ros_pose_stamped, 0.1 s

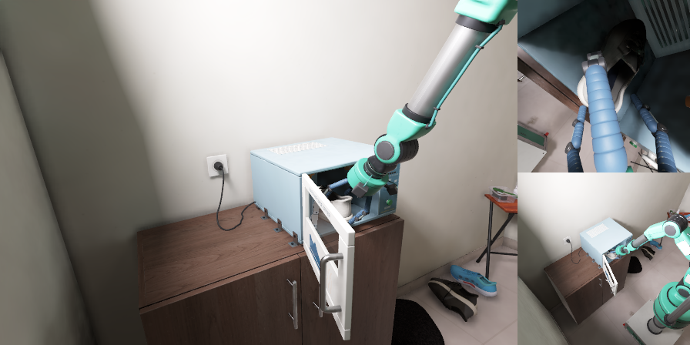R 771 63 89, 63 5 -78, 77 6 63, 118. Camera 116 638 486, 88 -38 -30, -41 -91 -7
pose: {position: {x: 0.7711, y: 0.0630, z: 0.0888}, orientation: {x: 0.638, y: 0.694, z: 0.247, w: 0.226}}
gripper: {position: 0.1176}

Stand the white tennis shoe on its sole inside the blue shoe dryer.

pose: {position: {x: 0.7904, y: 0.0625, z: 0.0944}, orientation: {x: 0.621, y: 0.675, z: 0.293, w: 0.268}}
gripper: {position: 0.1172}
